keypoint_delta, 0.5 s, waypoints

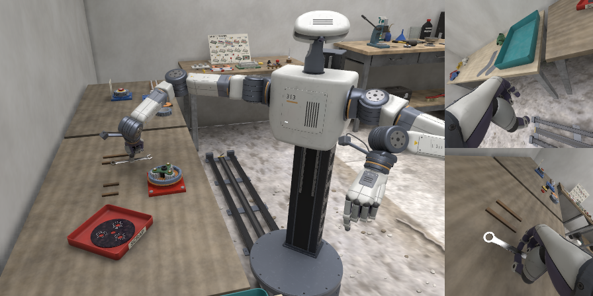R -389 668 1256, 0 100 0, -26 0 96, 2, tips 18 34 106, 19 56 107, 6 45 64, -10 43 57, -22 41 52. L 332 543 693, 0 100 0, 66 0 76, 32, tips 15 -14 124, 15 -79 126, 6 -43 74, -9 -40 66, -21 -39 60. Base. Camera 705, 0 44 90, 100 1 0

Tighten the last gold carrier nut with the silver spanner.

R469499450505500510491500491t501503498i500497499m500500500r500500500l500500500 L500500500503500503497500497t500501500i500500500m500500500r500500500l500500500 B500500500
